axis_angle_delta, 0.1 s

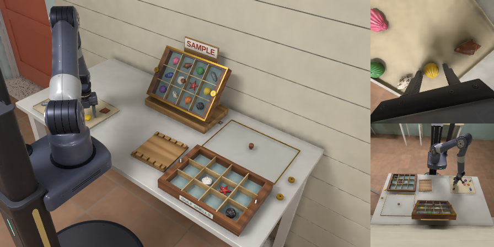R 357 303 818, 0 1 -100, 84 -54 0, 54. Base. Camera -460 -880 1840, 64 47 -61, 61 -79 3

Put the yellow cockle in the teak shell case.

position: 0.0 -0.1 0.0; rotation: 0.29 -0.96 0.00 0.4; gripper: 3.3
base: 0.0 0.0 0.0
